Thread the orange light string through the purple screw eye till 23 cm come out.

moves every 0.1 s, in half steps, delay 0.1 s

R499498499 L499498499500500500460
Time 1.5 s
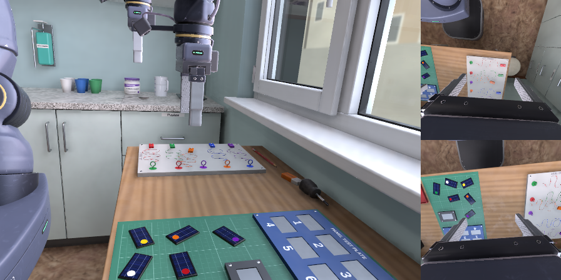C516 R493528380500600500477500597110e446453319 L452505448500600500477500597110e380448416

L503504494501498499460
L512514492501494499460
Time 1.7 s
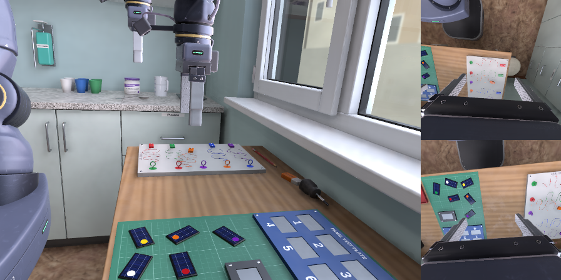C516 R493528380500600500477500597110e446453319 L452505448500600500477500597110e380448416

L526536484503486494500
L543558478504476493460
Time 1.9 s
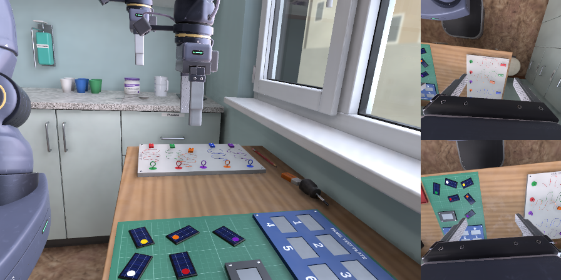C516 R493528380500600500477500597110e446453319 L454509447501600501473499596090e381448417

L554574473506470492460
L559578475506468489460
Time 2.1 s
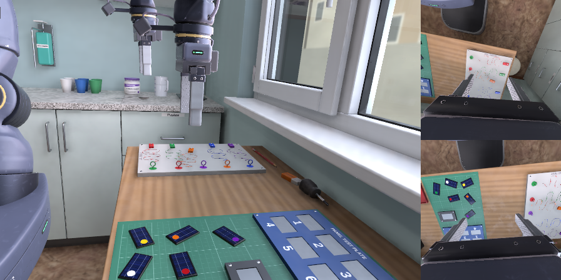C516 R493528380500600500477500597110e446453319 L458514445503600502465499594069e382448417

L559580472507466487460
L559578472506466489465
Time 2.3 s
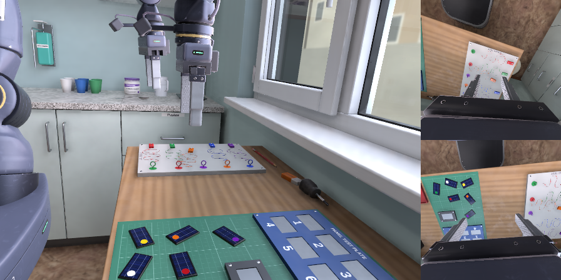C516 R493528380500600500477500597110e446453319 L465523443506600505454498589040e386448419

L560580470506466489500
L560580473506468489500
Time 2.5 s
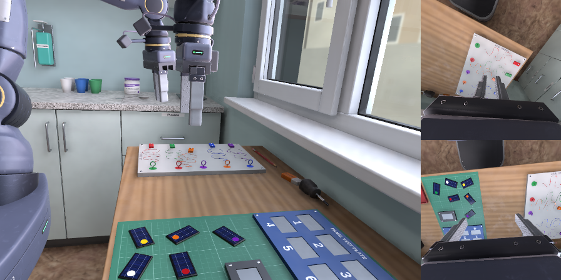C516 R493528380500600500477500597110e446453319 L473533440509599509441498581012e394449421

L557578473507468487500
L556576475507468487500
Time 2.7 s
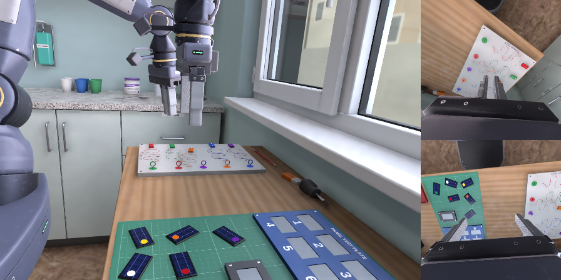C516 R493528380500600500477500597110e446453319 L477540438511599512434498575012e398449422

L553570475506474492500
L549566476503484494500
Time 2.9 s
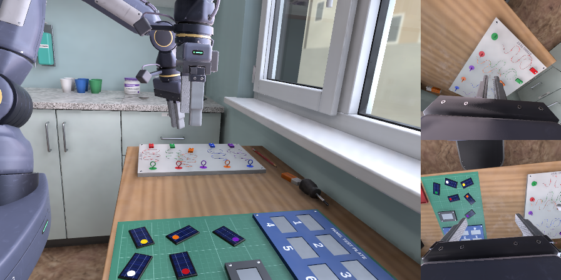C516 R493528380500600500477500597110e446453319 L483548435513598516426499567012e405451423

L537554481502492496500
L529544484
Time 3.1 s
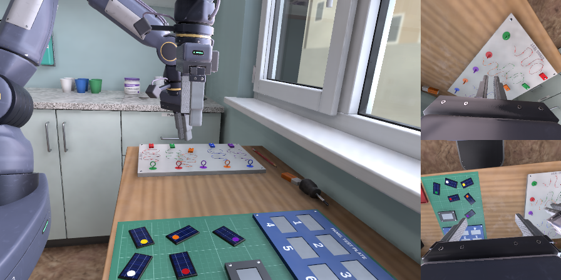C516 R493528380500600500477500597110e446453319 L489556433514598517423500564012e416454424

L522532488
L516520491
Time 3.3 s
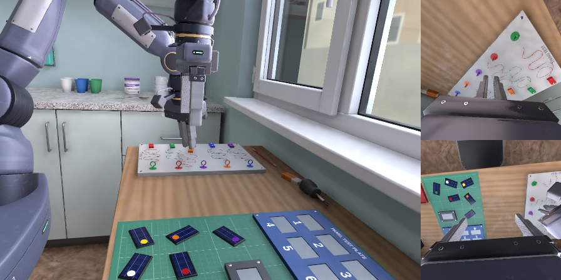C516 R493528380500600500477500597110e446453319 L491560431514597517423500563012e420455424

L509512495
L504506496
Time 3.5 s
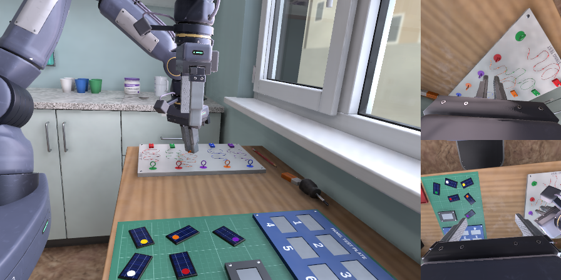C516 R493528380500600500477500597110e446453319 L492561431514597517423500563012e422455424

hold
hold
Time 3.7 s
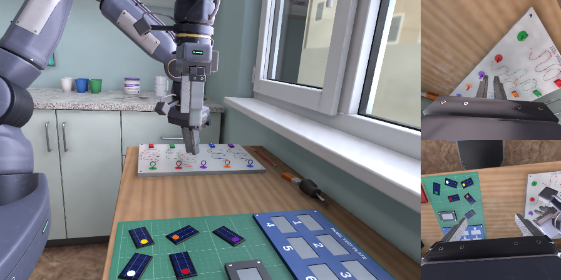C516 R493528380500600500477500597110e446453319 L493562431514597517423500563012e423456423

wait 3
L497496497
hold
hold
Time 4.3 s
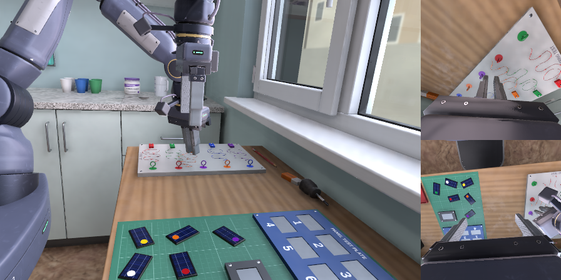C516 R493528380500600500477500597110e446453319 L493561431514597517423500563012e422456423

hold
L497506497
L496514496500502500500
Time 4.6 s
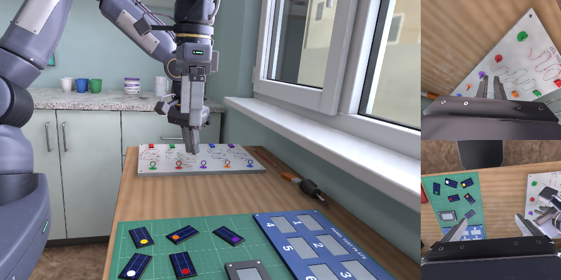C516 R493528380500600500477500597110e446453319 L493561431514597517423500563012e422456423

L497522494
L499526496500502500500
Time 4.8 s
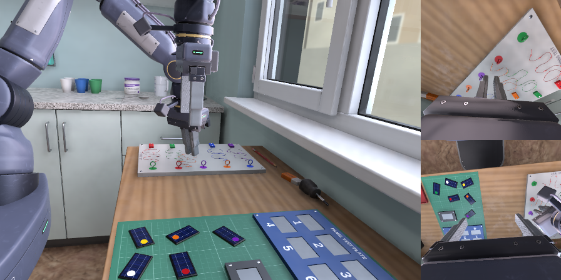C516 R493528380500600500477500597110e446453319 L492563430514597517423500564012e423456423

L497528497
L499524499
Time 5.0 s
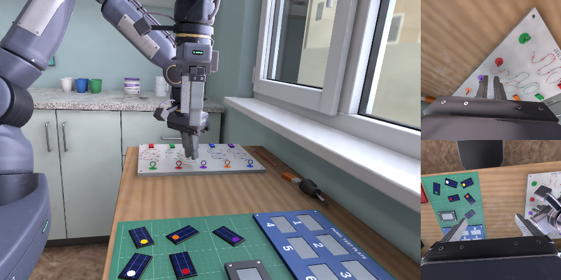C516 R493528380500600500477500597110e446453319 L492566430514598517424500564012e426457424

L499518499
L499514499
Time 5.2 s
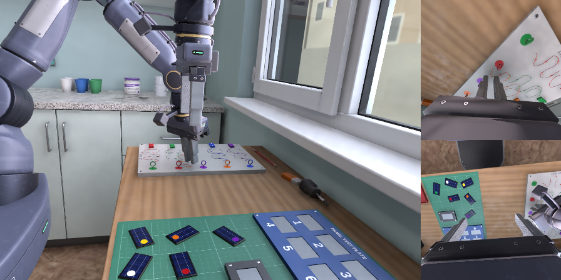C516 R493528380500600500477500597110e446453319 L492569430514598517424500564012e427458424

L499508499
L499504499
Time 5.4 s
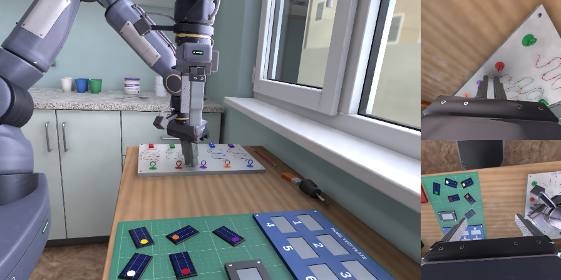C516 R493528380500600500477500597110e446453319 L492570430514598517424500565012e428458424

hold
hold
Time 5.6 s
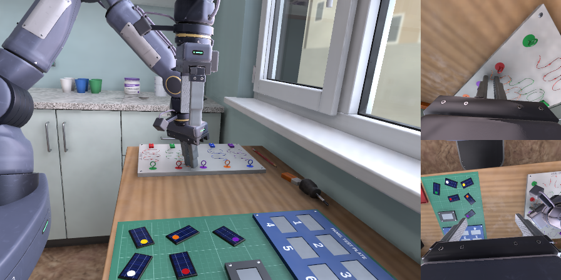C516 R493528380500600500477500597110e446453319 L492571430514598517424500564012e428458424

L499498499500500500488
hold
hold
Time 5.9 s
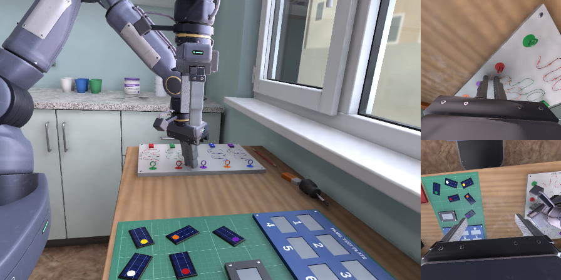C516 R493528380500600500477500597110e446453319 L492571430514598517424500565012e428458424

hold
hold
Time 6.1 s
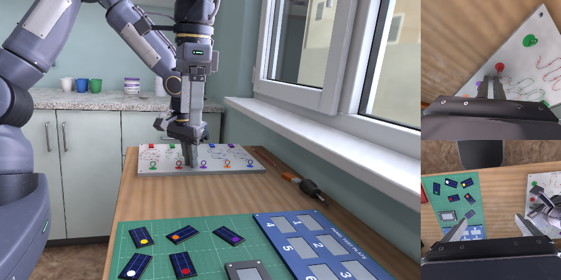C516 R493528380500600500477500597110e446453319 L492571430514598517424500564003e428458424

hold
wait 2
L499488496
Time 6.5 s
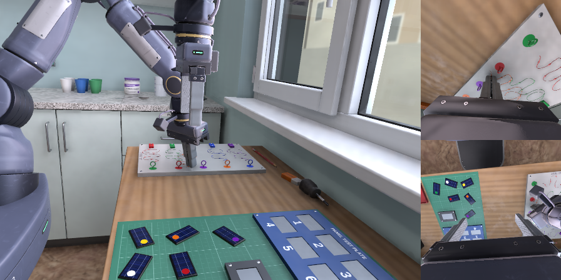C516 R493528380500600500477500597110e446453319 L492571430514598517424500564001e428458424

L499476496
L499462499
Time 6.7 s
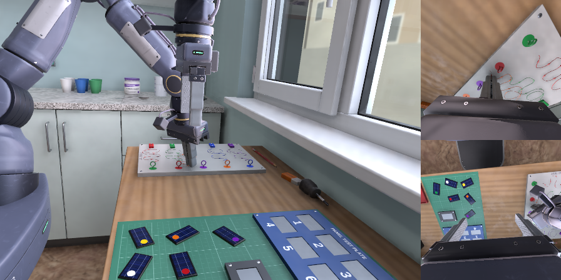C516 R493528380500600500477500597110e446453319 L492569430514598517424500564001e427458424

L501456501
L506460503500490500500
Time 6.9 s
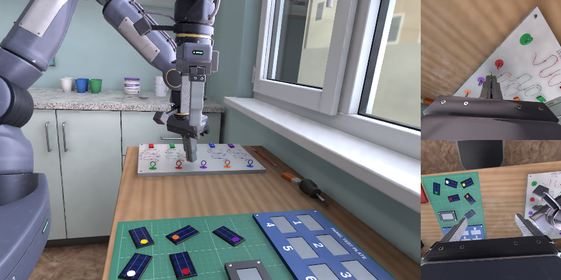C516 R493528380500600500477500597110e446453319 L492566430514597517424500565001e426457424

L510470504500480500500
L514480509500472500500
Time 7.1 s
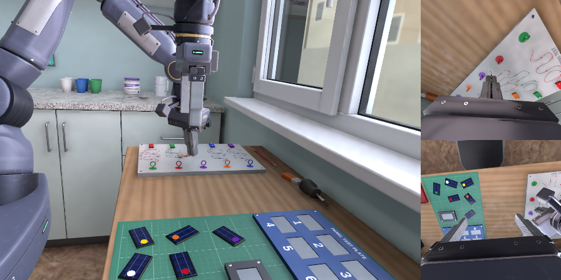C516 R493528380500600500477500597110e446453319 L494561431513598518419500559001e424456423

L515484510501466501500
L517488506503464500500
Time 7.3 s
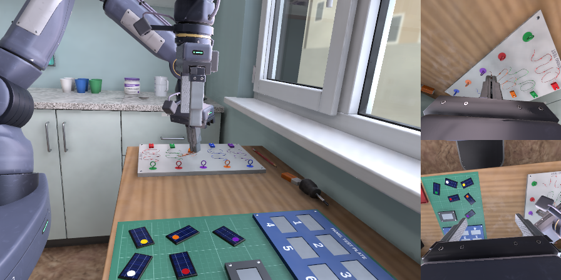C516 R493528380500600500477500597110e446453319 L495560432511598519413500550001e425456422

L518490502501462499500
L520492492500464500500
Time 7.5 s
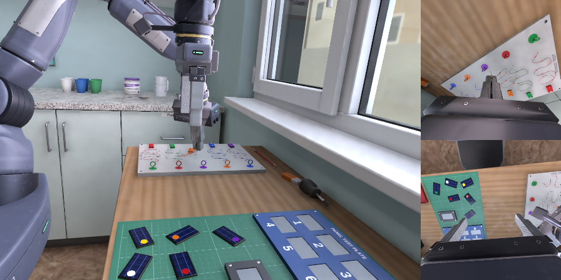C516 R493528380500600500477500597110e446453319 L497559432508597521407500537001e428457421

L524492485500464500500
L522498479500472500500
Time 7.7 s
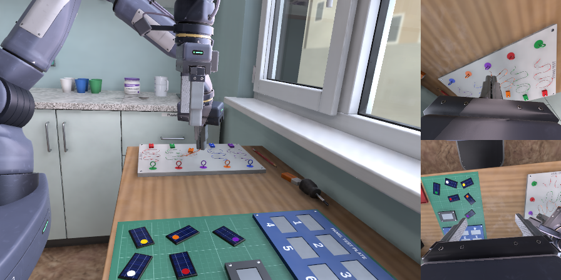C516 R493528380500600500477500597110e446453319 L500558431505597522403500525001e431458419

L516502479501478499500
L507508487
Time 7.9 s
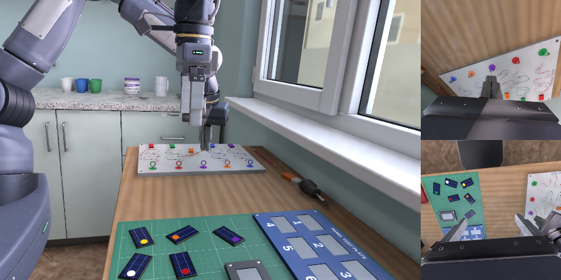C516 R493528380500600500477500597110e446453319 L502559429504597522401500517001e434459417

L500510500
L494510517
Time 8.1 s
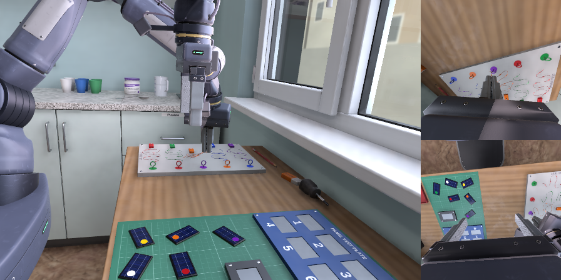C516 R493528380500600500477500597110e446453319 L502560429503597523401500516001e435459417

L489508532
L489506541
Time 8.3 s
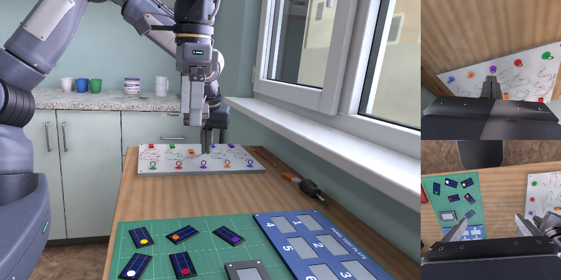C516 R493528380500600500477500597110e446453319 L502561431503597523401500516001e435459417

L489508538
L494512525
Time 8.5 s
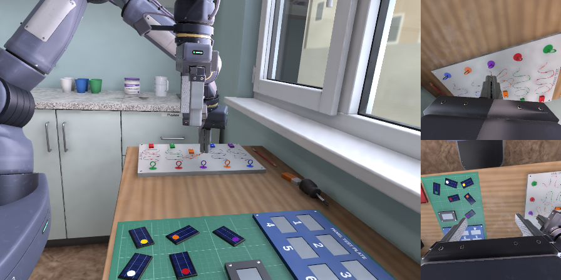C516 R493528380500600500477500597110e446453319 L500562436504597523401500516001e434460420

L495516513e507510513
L497516503500500500500
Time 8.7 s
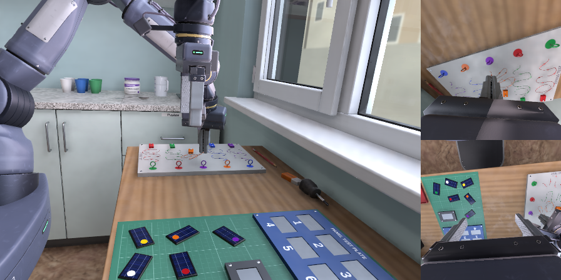C516 R493528380500600500477500597110e446453319 L500564438504597523401500516001e434461421

L499512499
hold
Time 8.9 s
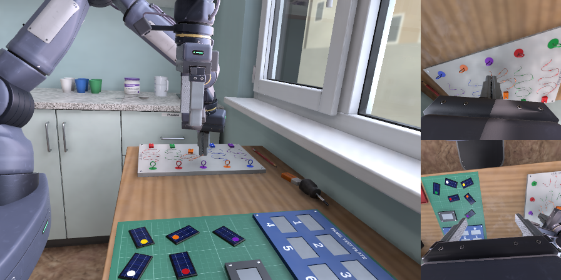C516 R493528380500600500477500597110e446453319 L500565438503597522401500516001e435461421

L499500499
hold
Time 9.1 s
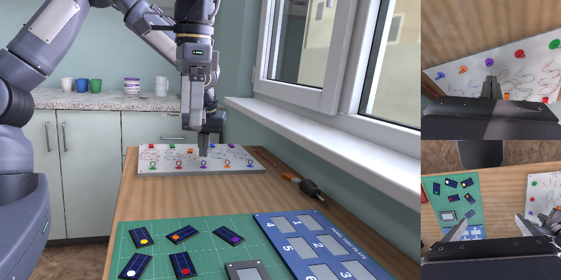C516 R493528380500600500477500597110e446453319 L500566438503597522401500516001e435461421

hold
hold
L500504497
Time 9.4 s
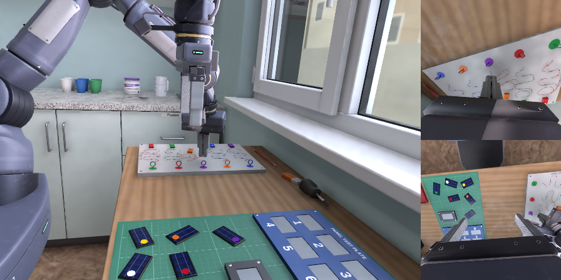C516 R493528380500600500477500597110e446453319 L500566438503597523401500516001e435461421

L500508497503500500500
L499514499504500499500
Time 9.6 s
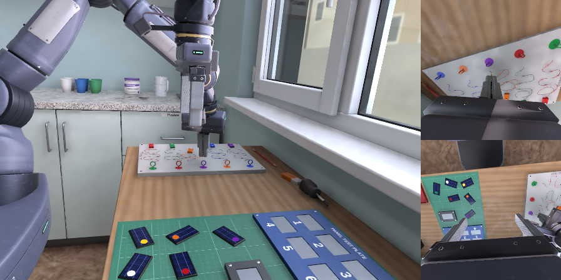C516 R493528380500600500477500597110e446453319 L500566438503597523401500516001e436462421

L500516497504500499500
L500514494
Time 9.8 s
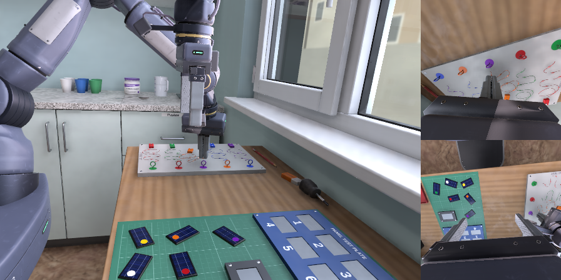C516 R493528380500600500477500597110e446453319 L500568438504597524401500516001e437462421

L502508490503500500500
L502502487
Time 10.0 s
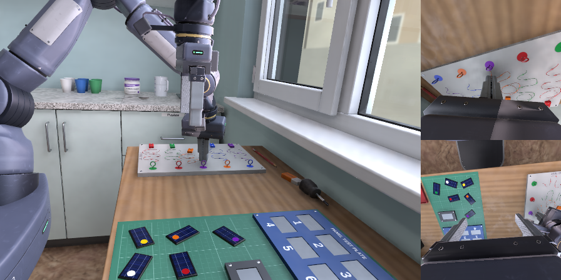C516 R493528380500600500477500597110e446453319 L500569438504597525401500516001e438462420

L503498483
L502496484
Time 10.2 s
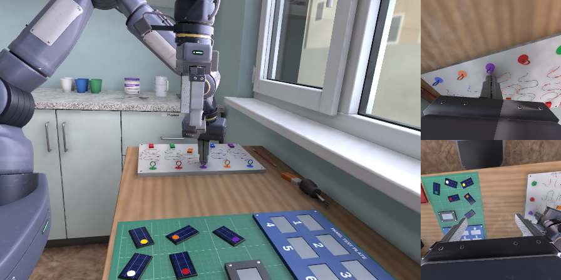C516 R493528380500600500477500597110e446453319 L501570437504597526401500516001e438462419

L500496486
L499496490
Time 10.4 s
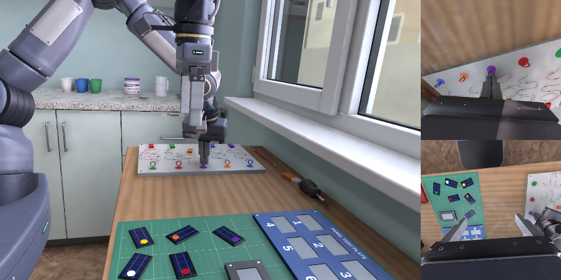C516 R493528380500600500477500597110e446453319 L501569435504597526401500516001e439462419

L499496493
hold
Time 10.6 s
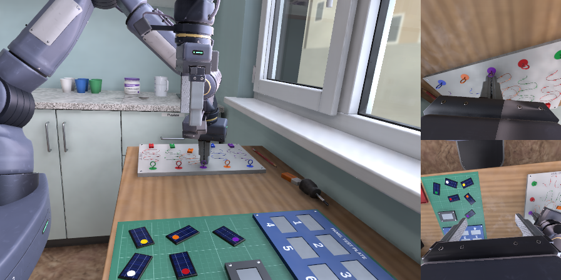C516 R493528380500600500477500597110e446453319 L501569434504597526401500516001e439462418

hold
hold
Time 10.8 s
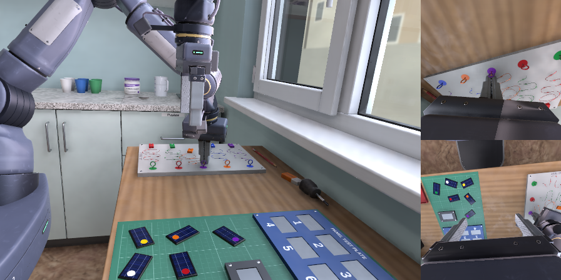C516 R493528380500600500477500597110e446453319 L501569434504597526401500516001e438462418

L499498499500500500521
hold
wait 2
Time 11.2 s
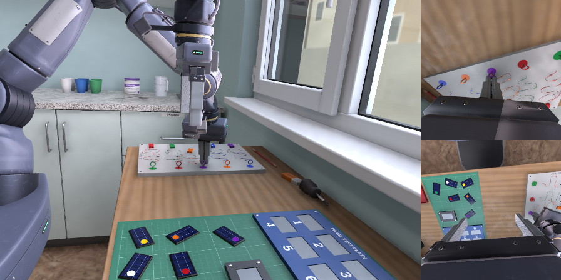C516 R493528380500600500477500597110e446453319 L501569434504597526401500516011e438462418

hold
hold
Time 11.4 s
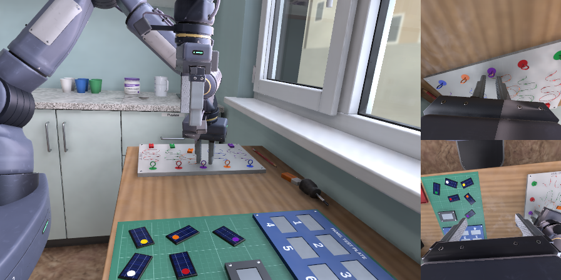C516 R493528380500600500477500597110e446453319 L501569434504597526401500516022e438462418

L497496500499498499500
L494492500494494500500
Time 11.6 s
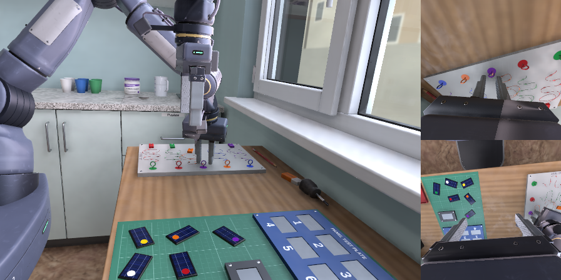C516 R493528380500600500477500597110e446453319 L501569434504597525401500515022e438462418

L492486500489488500500
L490480501484484501500
